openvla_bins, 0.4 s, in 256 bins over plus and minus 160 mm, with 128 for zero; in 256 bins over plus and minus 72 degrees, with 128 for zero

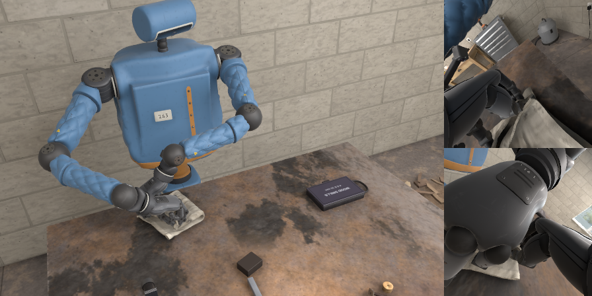R -151 232 1222, 20 78 59, 85 -44 29, 3, tips 17 39 122, 25 59 124, 6 59 124, -14 43 56. L -239 209 1271, 5 85 53, 87 -29 39, 0, tips 16 -40 123, 24 -57 124, 6 -55 123, -14 -43 56. Camera 873, -5 -85 -53

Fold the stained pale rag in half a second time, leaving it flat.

125 130 126 126 126 131 110 126 102 132 130 147 130 128 147 131 128 126 135 125 130 125 128 128 128 109 127 156 132 131 107 130 128 108 131 128 130 136
